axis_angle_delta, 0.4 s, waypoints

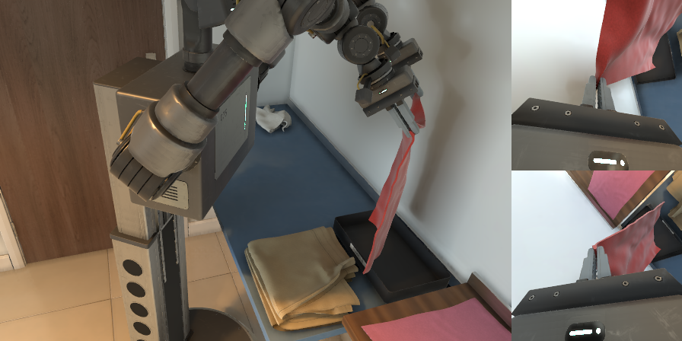R 507 44 519, 67 -2 -74, -74 2 -67, 4. L 514 254 517, 67 -3 -74, -74 3 -67, 6. Base. Camera 428 -805 924, -23 80 -56, 95 32 5

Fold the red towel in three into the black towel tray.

right position: 0.2 -0.1 0.0; rotation: 0.62 0.13 -0.77 0.1; gripper: 0.0
left position: 0.2 -0.1 -0.1; gripper: 0.7
base: 0.0 0.0 0.0
